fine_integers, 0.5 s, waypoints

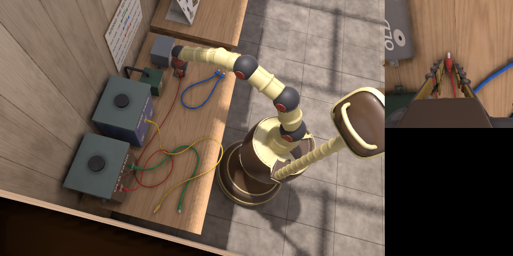R 747 -165 23, 3 -16 -99, -98 -18 0, 26. Base. Camera 347 668 1454, 11 -35 -93, -90 -43 5
74696,-16484,2349,23314,-19344,2007,2621,0,0,0

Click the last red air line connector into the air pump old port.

74633,-16479,2073,23283,-19307,1950,34,-2,-1,1
